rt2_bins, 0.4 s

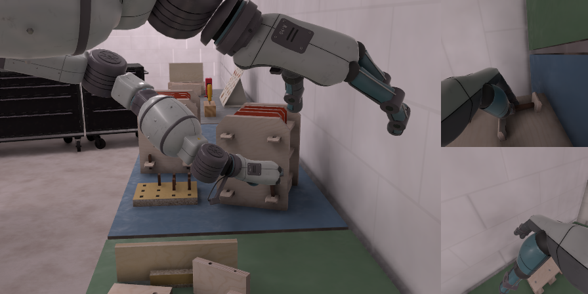R 903 -434 456, 48 51 -72, 73 -69 0, 119, tips 21 -14 152, 34 129 154, 9 130 155. L 948 271 106, 41 80 -43, -91 39 -15, 0, tips 11 -54 152, 25 -64 155, 9 -55 81. Base. Camera 704 -1005 565, 7 96 -26, 100 -7 -1

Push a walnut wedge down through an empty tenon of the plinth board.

0 128 128 128 128 128 128 0 128 128 128 128 128 128 128 128 128 128 126 138 128 128 128 254 128 127 127 128 128 128 128 128 127 128 128 128
